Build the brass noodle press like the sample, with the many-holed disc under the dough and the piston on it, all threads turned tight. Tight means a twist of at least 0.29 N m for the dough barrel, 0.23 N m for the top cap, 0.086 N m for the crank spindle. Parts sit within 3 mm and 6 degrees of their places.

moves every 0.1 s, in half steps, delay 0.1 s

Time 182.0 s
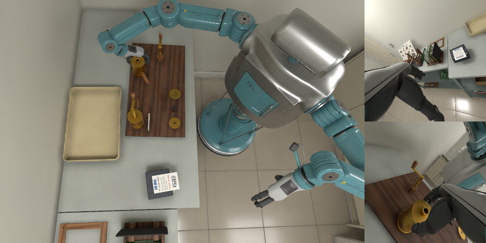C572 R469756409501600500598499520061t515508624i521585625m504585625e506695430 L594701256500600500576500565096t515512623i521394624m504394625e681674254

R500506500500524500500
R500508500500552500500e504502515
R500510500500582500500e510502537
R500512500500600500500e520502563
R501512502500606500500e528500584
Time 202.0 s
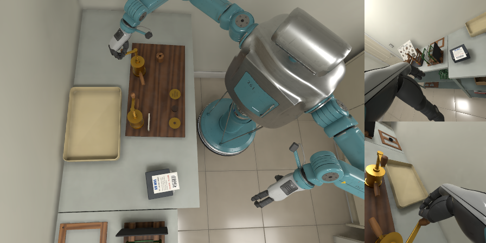C572 R454726399501600500417501445000t516545623i521557625m504550625e523691464 L594701255500600500576500565096t515512623i521394624m504394625e681674254

R502500608
R531500601
R562500586e582472562
R585502563e589476558
R601502532
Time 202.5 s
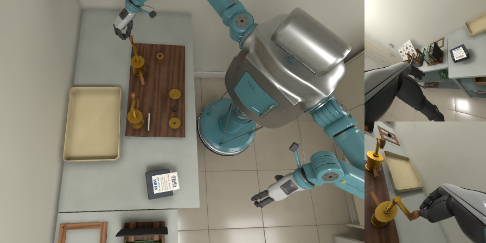C572 R461726424499600500416500445000t516545623i521557625m504550625e537685477 L594701256500600500576500565096t515512623i521394624m504394625e681674254

R604502501
R599502468m500497500
R587502442t500503499i500497499m500498499
R561502431t500507498i500495499m500498499
R535500434i500495499
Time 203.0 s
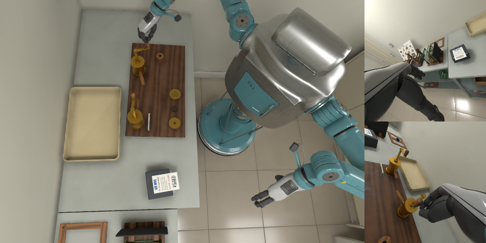C572 R485726418499600500416499445000t516545623i521557625m504548625e555680485 L594701256500600500576500565096t515512623i521394624m504394625e681674254

R514500446
R504500462i500496498
R500502479
Rt500499500i500500499m501500500
hold
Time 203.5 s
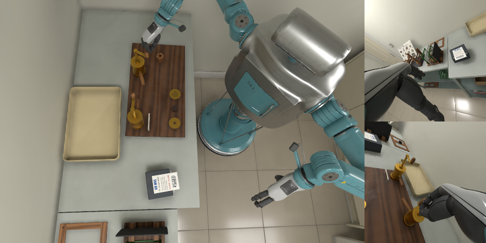C572 R488727408500600500416500445000t516546623i521556624m504549625e548680483 L594701256500600500576500565096t515512623i521394624m504394625e681674254

R500500500
hold
R499488504t499498500i500501500m499502500e500506500
R501466512t499488501i500508501m499512501e507506504
R498462513500498500500t499477502i500516501m500518501
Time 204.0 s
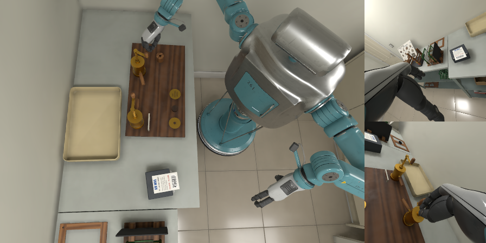C572 R488725408500600500416500445000t516544623i521558624m504550625e548681483 L594701256500600500576500565096t515512623i521394624m504394625e681674254

R491478507500492500500t499476501i500517501m500520500
R479498498500484500500t500484500m500514499
R467506495500474500500m500510500
R461508494500468500500m500505500
R457510494500464500500
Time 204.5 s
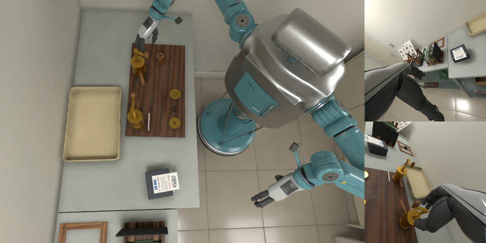C572 R483721409500600500425500434041t515519624i521576625m504574625e547682482 L594701256500600500576500565096t515512623i521394624m504394625e681674254

R454510492500464500500
R456510492500464500500
R463508494500470500500
R474506497501478502500
R485502498501488502500
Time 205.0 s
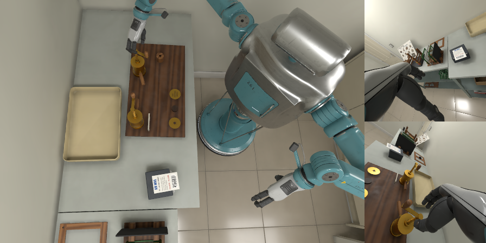C572 R473724407501600500446500416042t515518624i521576625m504576625e537686477 L594701256500600500576500565096t515512623i521394624m504394625e681674254

hold
hold
R500500500
hold
hold
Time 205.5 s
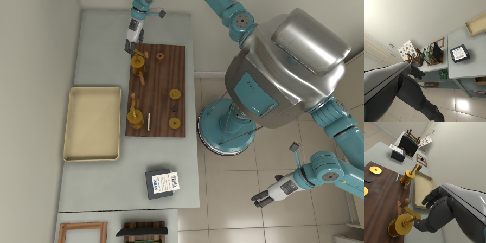C572 R471724407500600500451500413042t515518624i521576625m504576625e535686475 L594701256500600500576500565096t515512623i521394624m504394625e681674254

R501512502t500506500i500495500m500495500
R499524502
R499532502i500495500m500495500
R500534500t500503500m500499500
R502530499t501509498i500494498m500497499
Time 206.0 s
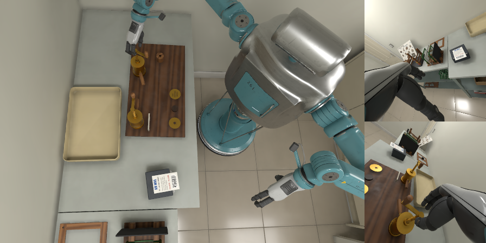C572 R471729408500600500451500413032t515524624i521571625m504570625e535686476 L594701256500600500576500565096t515512623i521394624m504394625e681674254

R500520500t500501500i500498500m500499500
Rt500498500i500501500
hold
hold
Rt500503500i500496500m500495500
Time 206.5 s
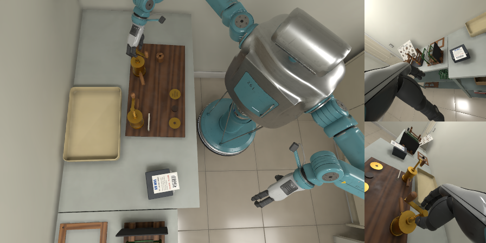C572 R471732408500600500451500413030t515525624i521569625m504569625e536686476 L594701256500600500576500565096t515512623i521394624m504394625e681674254

Ri500496500
Ri500496500m500495500
Rt500503500i500496500m500495500
Rt500503500i500496500m500495500
Ri500496500m500499500
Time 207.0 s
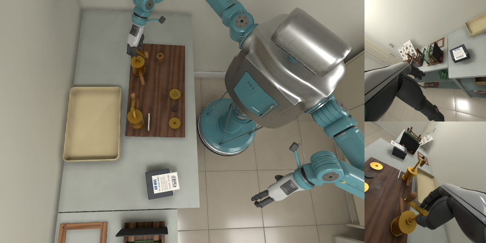C572 R471732408500600500451500413021t516528624i521565625m504564625e536686476 L594701256500600500576500565096t515512623i521394624m504394625e681674254

Rt499503500i500496500m500501499
Rt499503500i500496500
Rt500503500i500496500
Rt500503500i500501500
Rt500503501i500501500m500501501
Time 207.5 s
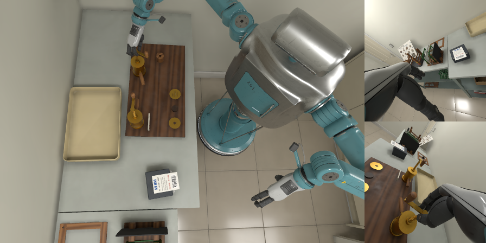C572 R471732407500600500451500413014t515533624i521559626m504564625e536686476 L594701256500600500576500565096t515512623i521394624m504394625e681674254

Rt500503501
Rt500504500
Rt500506500
Rt500506498i500496499m500497499
Rt501515495i499490497m500494498
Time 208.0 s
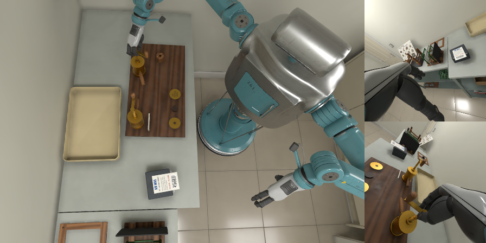C572 R471732408500600500451500413011t515536625i521561626m504565626e536686476 L594701256500600500576500565096t515512623i521394624m504394625e681674254

Rt503524489i499483493m500491496
R499500498t503527488i499482493m501491496
R499500498500504500500m501491497
R499500498500514500500
R499500496500524500500t503524490i499485494m500492497
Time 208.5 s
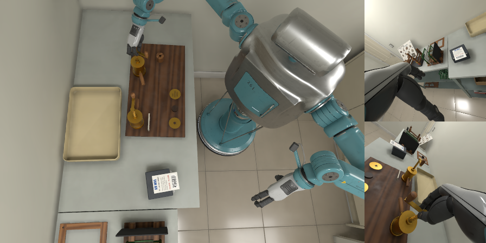C572 R471732408500600500449500414008t515538624i521558625m504563625e536686476 L594701256500600500576500565096t515512623i521394624m504394625e681674254

R499500496500532500500t502519493i499488496m500494498
R497500497500536500500
R497502497500538500500t503521491i499487495
R497504497500538500500t503524490i499486494m500493497
R497506497500538500500t503526488i499484493m500492496
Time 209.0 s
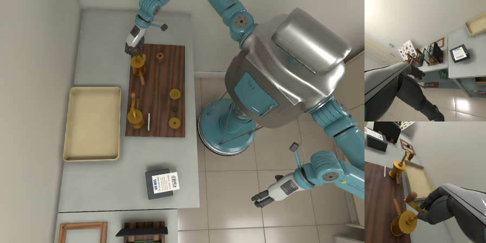C572 R471732407500600500425500433008t515538625i521558625m504563625e537685477 L595701256500600500576500565096t515512623i521394624m504394625e681674254

R498506499500538500500t504527488i499483493
R497506497500538500500m501492497
R497506497499540498500
R495506497499540498500
R496506499500538500500
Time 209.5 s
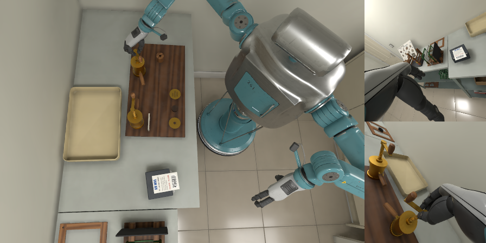C572 R470733406500600499407500463007t515538624i521558625m504562625e536685476 L595701256500600500576500565096t515512623i521394624m504394625e681674254

R496506499502538499500
R496506499502538499500
R496506499502538499500
R496506501499540498500
R496506501499540498500
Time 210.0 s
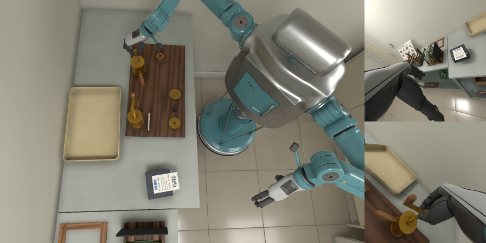C572 R469733406499600500400499493008t513538624i521557625m505563625e531687472 L595701256500600500576500565096t515512623i521394624m504394625e681674254

R494506502501540498500
R494506502502540499500
R497506503502540499500t508527488i499486494m500490496
R497506505501538498500
R499506504501536498500
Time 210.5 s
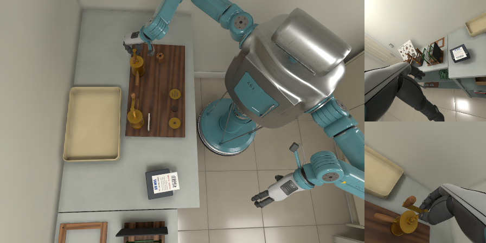C572 R468733406499600500405499531008t512538624i521557625m505565625e524691466 L594701255500600500576500565096t515512623i521394624m504394625e681674254

R501506502501530498500
R501506502501522498500
Rt510527488m499488496
hold
hold
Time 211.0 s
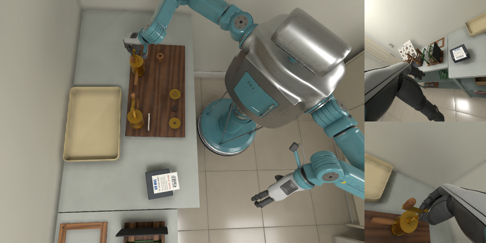C572 R468733406499600500412499548008t511538624i521557625m504565626e520694461 L594701255500600500576500565096t515512623i521394624m504394625e681674254

R502504501499496498500t506514495i500493497m500493497
R502502501499492498500t499500500i500499500m501500500
R502500501501492498500t500499500i500501500m501501500
R501496502t500498500i500501500m501501500
R500488500t500498500i500502500m501502500
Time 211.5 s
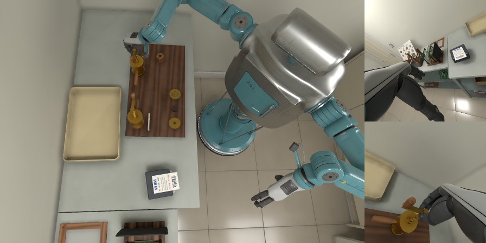C572 R468733406500600500410500544012t511536624i521559625m504567626e521694462 L594701256500600500576500565096t515512623i521394624m504394625e681674254

R500478500t500498500i500502500m500502500
R502462499t502489500i500509500m500507500
R501450502t503484500i500514500m500512499e495486497
R500446508500490500500t503485500i500514500m500511499
R501448518500480500500m500505499
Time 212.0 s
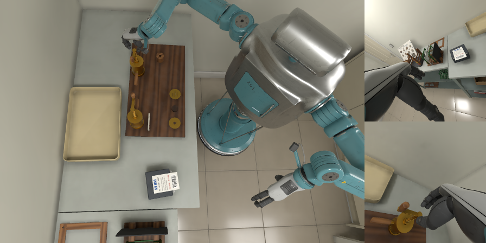C572 R468724406500600500410500543035t513524624i521570625m505577626e520692461 L594701255500600500576500565096t515512623i521394624m504394625e681674254

R503452532500474500500t501496500m499500500
R504454543500474500500m499497500
R505456553500474500500t501499500m500497500
R507460560500474500500
R506464565500474500500
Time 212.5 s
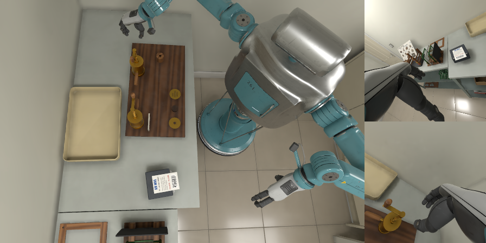C572 R469712417500600500402500522044t515518624i521576625m504577625e528688469 L594701256500600500576500565096t515512623i521394624m504394625e681674254

R505468563500474500500m500499500
R506474557500474500500
R506480550500474500500
R504486536500474500500
R501492525500476500500
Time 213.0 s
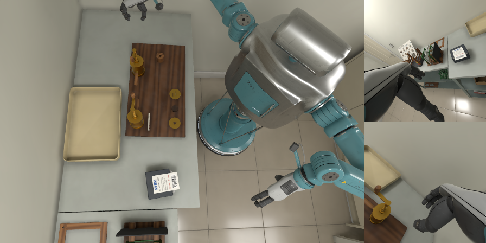C572 R471705431500600500400500498044t515517624i521576625m504576625e541685480 L594701256500600500576500565096t515512623i521394624m504394625e681674254

R499496513500484500500
hold
hold
hold
hold
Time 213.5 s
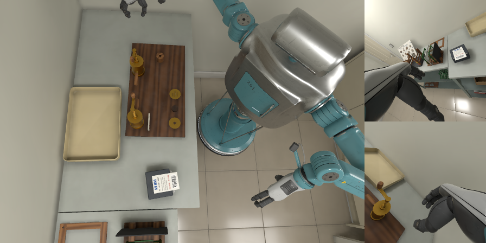C572 R471704434500600500401500489044t515517624i521576625m504576625e545685481 L594701256500600500576500565096t515512623i521394624m504394625e681674254

hold
hold
hold
hold
hold
